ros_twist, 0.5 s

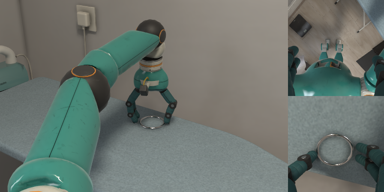R 665 -468 899, 5 -2 -100, 38 93 0, 69, tips 0 -43 145, 12 43 147, -12 43 147. L 370 -39 1231, 0 0 -100, 0 -100 0, 126, tips 0 75 145, 12 -74 147, -12 -74 147. Camera -236 -294 1385, 90 -15 -42, -17 -98 -1

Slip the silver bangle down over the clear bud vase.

right_twist: {linear: {x: 0.000, y: 0.000, z: -0.004}, angular: {x: 0.00, y: 0.00, z: 0.00}}
right_gripper: {position: 0.073}
right_thumb: {thumb_x: 0.000, thumb_y: 0.000, thumb_z: 0.000}
right_index: {index_x: 0.000, index_y: 0.000, index_z: 0.000}
right_middle: {middle_x: 0.000, middle_y: 0.000, middle_z: 0.000}
left_twist: {linear: {x: 0.000, y: 0.000, z: 0.000}, angular: {x: 0.00, y: 0.00, z: 0.00}}
left_gripper: {position: 0.126}
left_thumb: {thumb_x: 0.000, thumb_y: 0.000, thumb_z: 0.000}
left_index: {index_x: 0.000, index_y: 0.000, index_z: 0.000}
left_middle: {middle_x: 0.000, middle_y: 0.000, middle_z: 0.000}
